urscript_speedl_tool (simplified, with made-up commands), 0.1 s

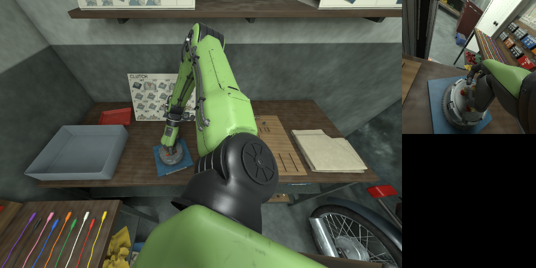R -139 593 362, 0 100 -2, -39 -2 -92, 3, tips 12 34 106, 24 59 108, 7 45 70, -10 43 61. Base. Head -66 52. Camera 690, 0 79 61, 100 0 0

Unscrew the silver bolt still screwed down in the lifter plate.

speedl(in_tool([0.000, 0.000, 0.000, 0.00, 0.00, 0.00]), a=5)
rq_move(242)
set_thumb([0.008, 0.011, 0.000])
set_index([0.000, -0.013, -0.001])
set_middle([0.000, 0.000, 0.000])
set_ring([0.000, 0.000, 0.000])
set_base([0.000, 0.000, 0.00])
set_head([0.00, 0.00])
